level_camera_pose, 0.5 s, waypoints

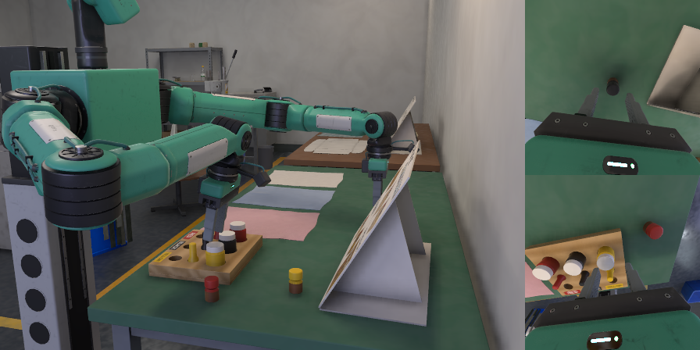R -109 343 994, -19 98 6, -29 1 -96, 47. L 316 372 1327, 0 100 0, -29 0 -96, 51. Base. Camera 1250, 0 22 98, 100 2 0
R473586499481598506471501404047 L579593582500600500471500404051 B500500500

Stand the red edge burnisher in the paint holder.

R474590474499600500471500404050 L579593582500600500471500404061
